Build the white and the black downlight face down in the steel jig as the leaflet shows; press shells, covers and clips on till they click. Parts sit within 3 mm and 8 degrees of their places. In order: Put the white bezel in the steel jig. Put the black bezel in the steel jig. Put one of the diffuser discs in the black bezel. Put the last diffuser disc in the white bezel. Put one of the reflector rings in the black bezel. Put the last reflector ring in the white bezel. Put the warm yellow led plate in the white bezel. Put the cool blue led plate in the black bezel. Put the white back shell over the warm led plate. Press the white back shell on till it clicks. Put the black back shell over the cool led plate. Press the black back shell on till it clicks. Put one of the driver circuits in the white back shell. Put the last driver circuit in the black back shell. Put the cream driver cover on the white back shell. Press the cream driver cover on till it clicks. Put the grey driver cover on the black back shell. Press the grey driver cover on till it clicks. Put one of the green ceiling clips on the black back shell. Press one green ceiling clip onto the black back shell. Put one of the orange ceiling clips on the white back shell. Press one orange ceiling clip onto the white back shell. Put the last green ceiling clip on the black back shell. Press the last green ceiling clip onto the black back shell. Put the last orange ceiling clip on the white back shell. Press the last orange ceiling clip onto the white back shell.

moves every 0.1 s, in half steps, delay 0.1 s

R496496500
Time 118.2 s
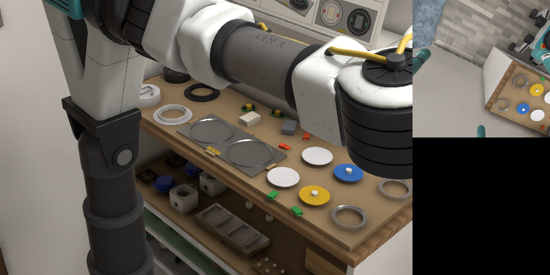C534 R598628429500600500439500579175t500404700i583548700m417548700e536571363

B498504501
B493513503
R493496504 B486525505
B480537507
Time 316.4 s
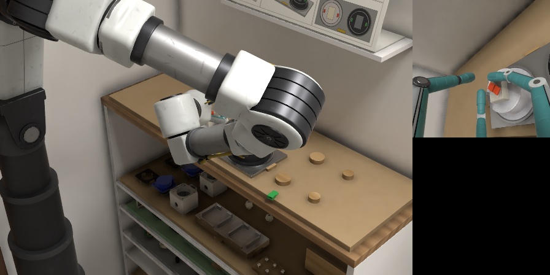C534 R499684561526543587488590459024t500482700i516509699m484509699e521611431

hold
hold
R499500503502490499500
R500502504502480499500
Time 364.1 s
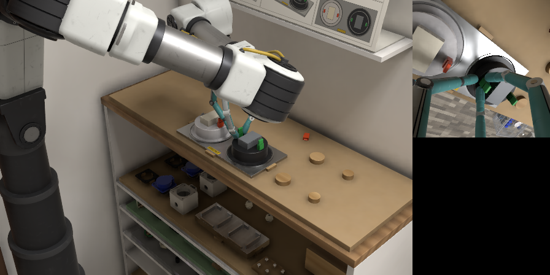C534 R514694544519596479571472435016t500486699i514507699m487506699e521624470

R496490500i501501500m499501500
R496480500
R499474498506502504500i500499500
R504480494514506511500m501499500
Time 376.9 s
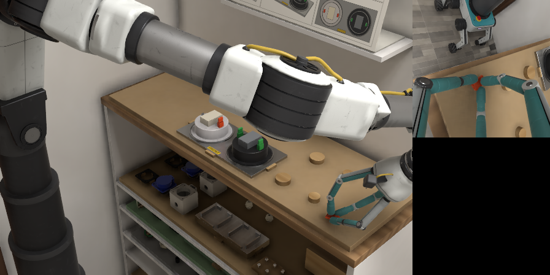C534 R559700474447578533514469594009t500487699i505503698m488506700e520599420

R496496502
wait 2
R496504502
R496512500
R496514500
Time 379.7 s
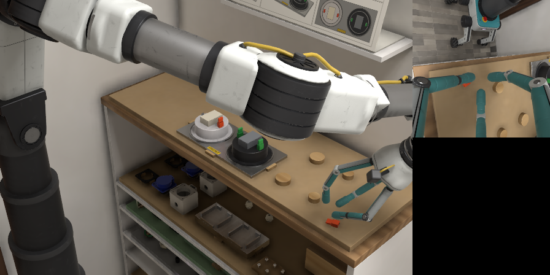C534 R559694474449580531491459591024t500482700i516509699m484509700e519597417

R494492501538418457500
R493494503538414457500
R493494503533412457500e493486484
R491496504528410455500
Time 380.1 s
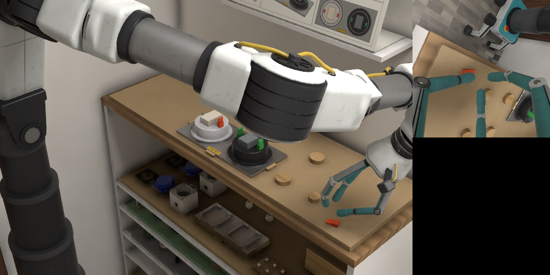C534 R559693474456586526441450563024t500482700i516509699m484509700e516595412

R491494504521410453500
R489494505515410451500
R489494505509410452500
R489494505504410450500
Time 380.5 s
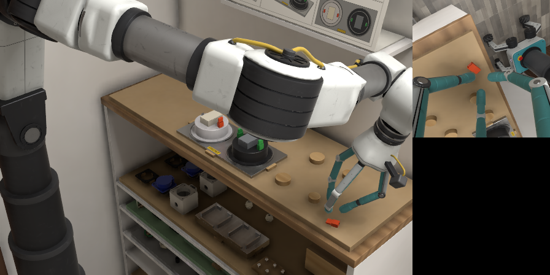C534 R559693474469594517407467515024t500482700i516509699m484509700e514591408

R486494504498410451500
R487494506490410449500
R485496507480412450500
R484498507470416448500
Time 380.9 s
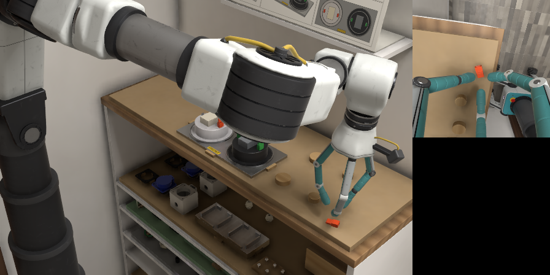C534 R559693474493600504408495462024t500482700i516509699m484509700e511588403

R484500509459422448500
R484500509451428445500
R485502511444434444500
R485504511440440444500e523562547
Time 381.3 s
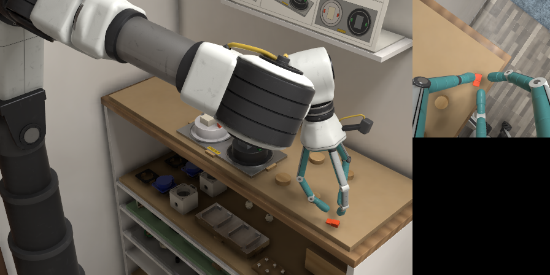C534 R559694473527595484435505424024t500482700i516509699m484509700e511591403

R484504509437444443500
R486504508438448445500
R485506507445454450500
R488508503453462458500
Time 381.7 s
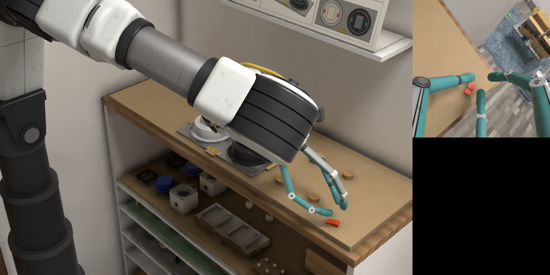C534 R559693473563571468464490407024t500482700i516509699m484509700e514603412

R492518501466472469500
R494526501478482479500
R496520500488490488500
R496510500
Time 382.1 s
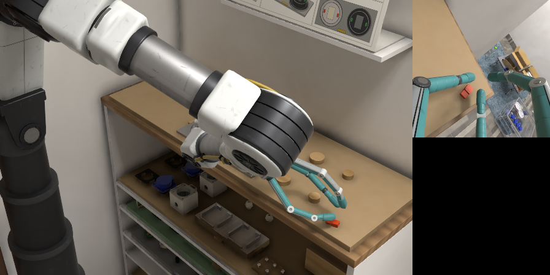C534 R559696474579552468476477406024t500482700i516509699m484509700e515613419

hold
hold
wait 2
R498508501
R498520501
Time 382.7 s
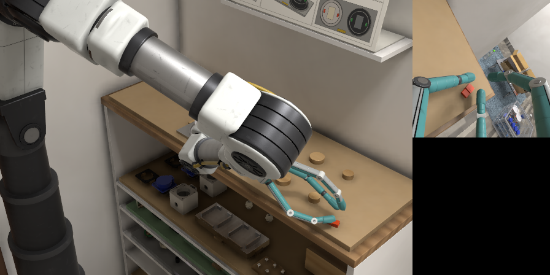C534 R559696474580550468477476406024t500482700i516509699m484509700e515615420

R498526501
R498524501
R498518501
hold
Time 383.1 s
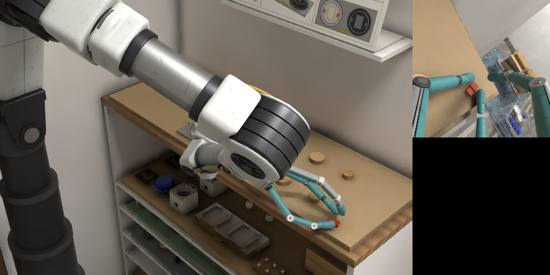C534 R559700474580550468477476406024t500482700i516509699m484509700e514617421

R497504499
R497502499m498500500
Rt500506500i496497500m503497500
hold
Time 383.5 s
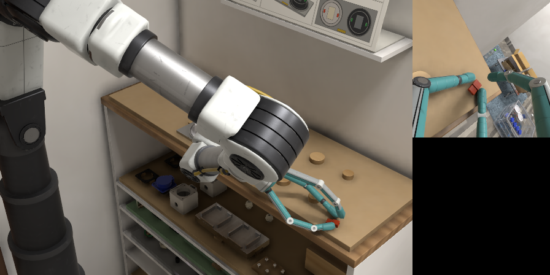C534 R559702474580550468477476406022t500482700i516509699m487509699e514617422

Rt500506500i496498500
R498498501t500504500i496498500m503497501
Ri496498500m499499500
Rt500504498i496497498m504496498
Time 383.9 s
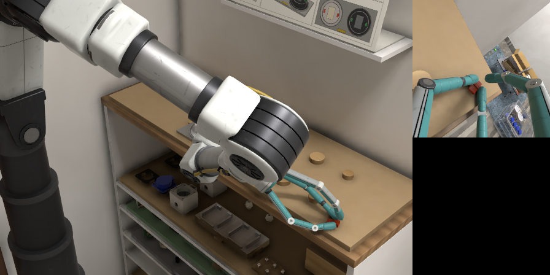C534 R559702474580550468477476406012t500489700i511507699m489508700e514618422

Rt500504498i496498498m505496497
Rt500505498i496498498m506495498
Rm504496499
Ri499499500
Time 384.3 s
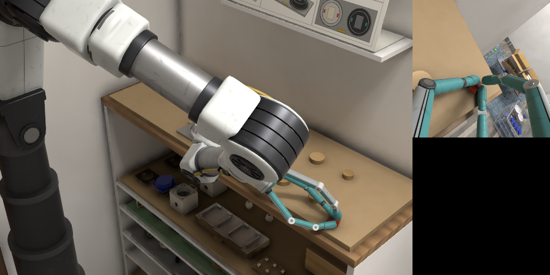C534 R559702474580550468477476406005t500491699i506504698m492507698e514618422

Rt500504499
hold
hold
R497468499
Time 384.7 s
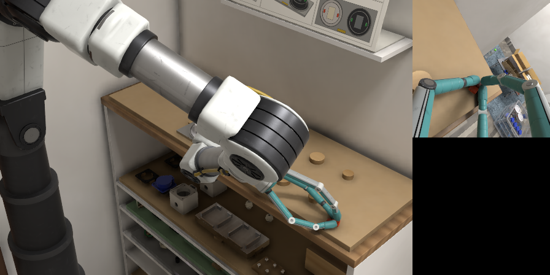C534 R559702474580550468477476406004t500491699i505503698m493507699e514618422

R496436502500502500500
R497400508504504498500
R496386521511510495500
R493398549527520488500
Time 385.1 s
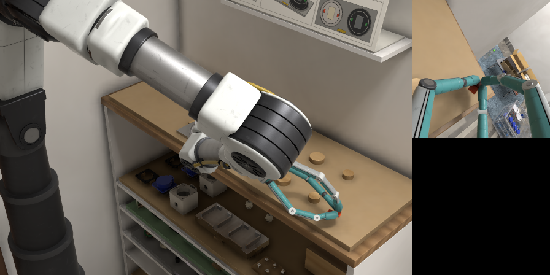C534 R559694474580551468477477406004t500491699i505503698m493507699e515614419

R491422577543530483500
R489454584548534481500
R490478579545532482500e522520564
R490492570541530484500e540482579
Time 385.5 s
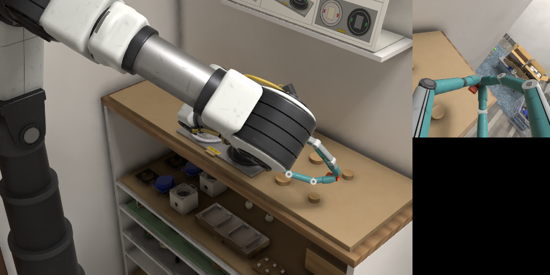C534 R558680484579551467462499408004t500491699i505503698m493507699e517615424

R492496569541528484500e554448590
R492496585552536479500e558434614
R486496605565546475500e551440633
R469494611575554471500e541440646
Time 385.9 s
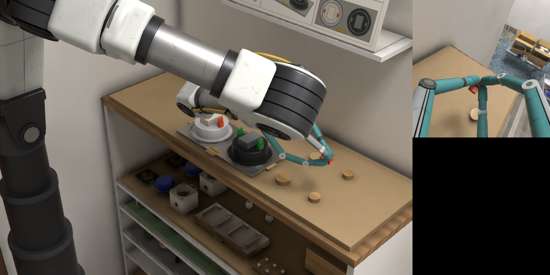C534 R557679497578552466447527420004t500491699i505503698m493507699e524610441

R450494604579558471500t500505499i499499500m504495499e529438647
R434494591578564469500t500506498i497499499m505495498e517436646
R426494584576568470500t500507498i497498499m505494498e504448636
R422494581575570473500t500508497i496498498m506493497e493458626
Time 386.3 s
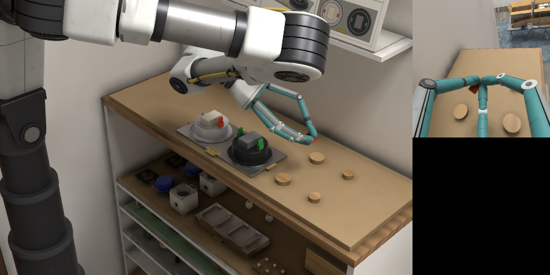C534 R550679515576555465435566461003t500491699i504502697m494507699e530600467

R422494579574570474500t500508497i496498498m507492497e486472610
R420494580574572474500e480480601
R420496580572574474500e475472601
R419496583569576473500e470452608
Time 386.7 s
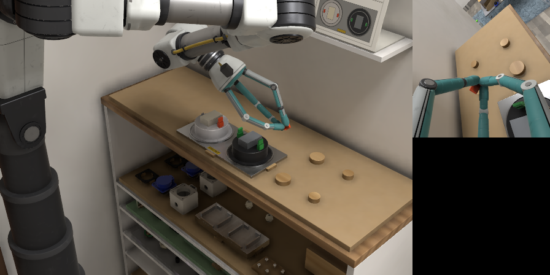C534 R536679529570559460444580521001t500491699i503501697m495508698e528595489

R416494586567578474500e461438614
R413494589564582476500e451428616
R412492592561584479500e449442602
R412494592555588482500e449454586
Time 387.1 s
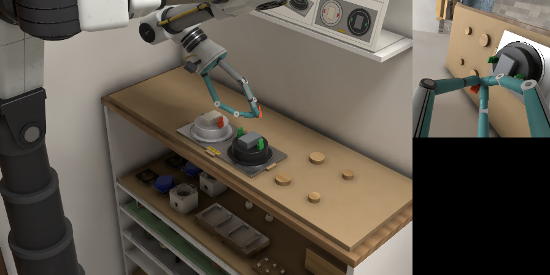C534 R521679543560567455478567570001t500491699i503501697m495508698e521585509

R410494593551590486500e454480569
R413496594548588489500e462498552
R415500589544586491500e471514537
R426518575538574492500e476528529
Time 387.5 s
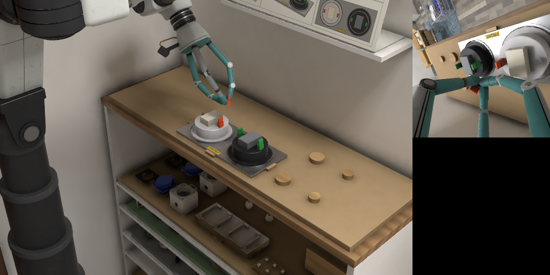C534 R505679559541576451526542587001t500491699i503501697m496508698e512580523

R439540560530562493500e478538523
R461554540520540495500
R479556521
R490538507506506499500t500507498i498499500m503492498
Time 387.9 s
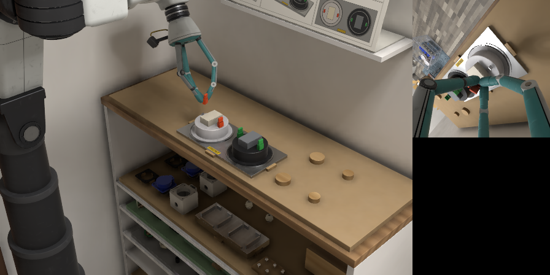C534 R493686571526584453560524576001t500491699i503501697m496508698e507586528

Rt500504499i501501501m500494499
Ri502502501m500495499
hold
hold
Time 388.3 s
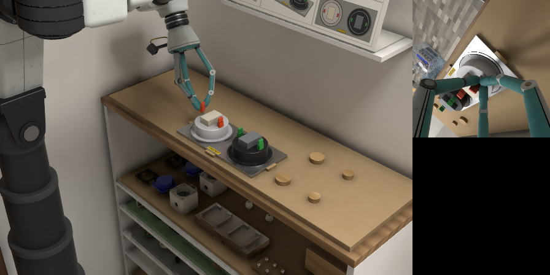C534 R492691572524585454563522575002t500491699i504502697m494508699e507589528

R498500501498506495500
R498504501496510491500
R497510499
R497512499496506495500
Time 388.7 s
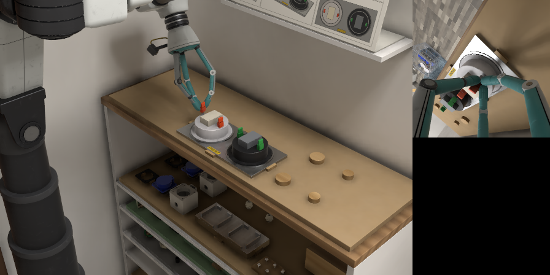C534 R492691571525584453565521573003t500491699i505503698m494508699e506590529

R497514499499502498500
R496516500
hold
Rt500505498i498499499m502494498
